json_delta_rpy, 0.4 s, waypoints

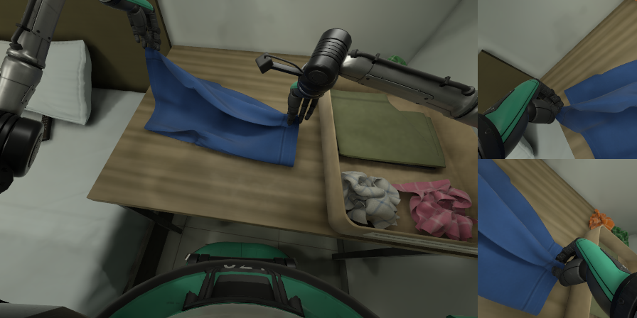R 489 -121 858, -23 4 -97, 96 -18 -23, 2, tips 15 42 122, 17 60 125, 4 59 125, -12 54 122, -28 55 109. L 651 263 960, -9 2 -100, -97 21 10, 0, tips 16 -53 119, 21 -57 126, 4 -50 123, -12 -48 122, -28 -50 109. Base. Head 2 52. Camera 138 3 1253, 49 3 -87, 4 -100 -1

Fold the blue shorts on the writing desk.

{"right": {"position": {"x": 5.8, "y": -3.3, "z": -10.8}, "rotation": {"roll": 0.4, "pitch": 2.3, "yaw": 0.0}, "grip": 0.00, "thumb": {"thumb_x": 4.8, "thumb_y": 28.5, "thumb_z": -16.3}, "index": {"index_x": 2.5, "index_y": -20.2, "index_z": -8.1}, "middle": {"middle_x": 0.4, "middle_y": -8.7, "middle_z": -3.9}, "ring": {"ring_x": 0.0, "ring_y": -0.1, "ring_z": 0.0}, "little": {"little_x": 0.1, "little_y": -0.1, "little_z": 0.0}}, "left": {"position": {"x": 28.2, "y": -6.6, "z": -38.8}, "rotation": {"roll": 0.0, "pitch": -1.6, "yaw": 0.0}, "thumb": {"thumb_x": 4.1, "thumb_y": -20.5, "thumb_z": -12.8}, "index": {"index_x": -1.3, "index_y": 23.4, "index_z": -10.4}, "middle": {"middle_x": 0.5, "middle_y": 5.9, "middle_z": -3.2}, "ring": {"ring_x": 0.0, "ring_y": -0.7, "ring_z": 0.0}, "little": {"little_x": 0.1, "little_y": 0.0, "little_z": 0.0}}, "base": {"forward": 0.1, "left": 0.0, "turn_left": 0.0}}
